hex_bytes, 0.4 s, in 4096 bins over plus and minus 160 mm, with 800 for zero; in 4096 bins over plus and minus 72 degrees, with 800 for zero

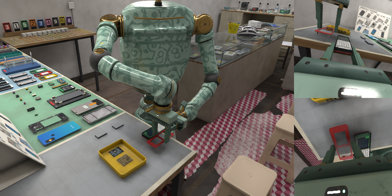R 59 521 660, 0 100 0, -71 0 70, 50. L 67 559 762, -70 -3 -71, -71 -1 70, 50. Base. Camera 559, 0 47 88, 100 -1 0

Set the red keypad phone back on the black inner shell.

65BABD7CE8008008008F6800800800800800800A1E800800800
